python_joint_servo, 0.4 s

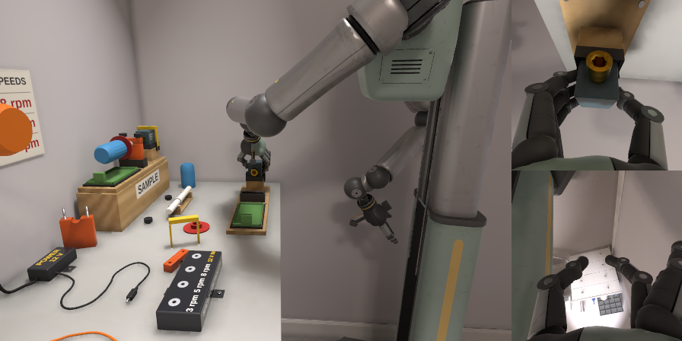R joints -42 15 -28 100 33 -95 87, -41 -223 717, -61 -17 -78, 10 -99 14, 25, tips 0 -22 145, 23 102 129, 0 21 146, -23 101 131. L joints 49 -6 -69 68 -55 -31 -39, 474 -271 934, 8 -57 -82, 99 15 -1, 45, tips 0 32 144, 23 -32 147, 0 -31 147, -23 -31 146. Torso joints 873. Base. Camera 188 872 1241, 23 -94 -27, -97 -24 -1
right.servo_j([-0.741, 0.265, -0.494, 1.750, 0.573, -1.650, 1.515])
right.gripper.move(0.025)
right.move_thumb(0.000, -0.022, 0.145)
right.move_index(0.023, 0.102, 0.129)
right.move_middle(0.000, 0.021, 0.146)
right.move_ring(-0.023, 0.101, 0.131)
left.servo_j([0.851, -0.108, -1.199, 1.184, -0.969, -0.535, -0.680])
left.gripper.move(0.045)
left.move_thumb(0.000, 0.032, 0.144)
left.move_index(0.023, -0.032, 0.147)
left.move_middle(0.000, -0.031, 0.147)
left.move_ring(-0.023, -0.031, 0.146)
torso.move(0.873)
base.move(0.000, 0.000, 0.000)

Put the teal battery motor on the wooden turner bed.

right.servo_j([-0.741, 0.265, -0.493, 1.750, 0.573, -1.650, 1.514])
right.move_index(0.023, 0.102, 0.130)
right.move_ring(-0.023, 0.103, 0.128)
left.servo_j([0.853, -0.109, -1.199, 1.184, -0.971, -0.537, -0.678])
left.gripper.move(0.050)
left.move_thumb(0.000, 0.034, 0.144)
left.move_index(0.023, -0.034, 0.147)
left.move_middle(0.000, -0.033, 0.147)
left.move_ring(-0.023, -0.033, 0.147)
